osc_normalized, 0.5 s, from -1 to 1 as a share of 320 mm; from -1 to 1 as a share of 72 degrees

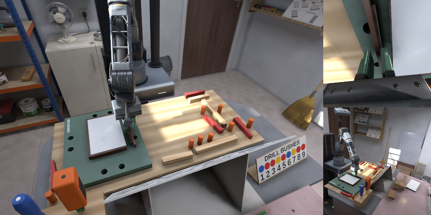R 402 -99 918, 0 0 -100, 1 -100 0, 18. Base. Camera 932 -168 1420, -72 28 -63, 35 94 1

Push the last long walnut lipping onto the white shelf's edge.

[0.004, 0.067, -0.056, -0.001, 0.000, -0.007, 0.61, 0.000, 0.000, 0.000]
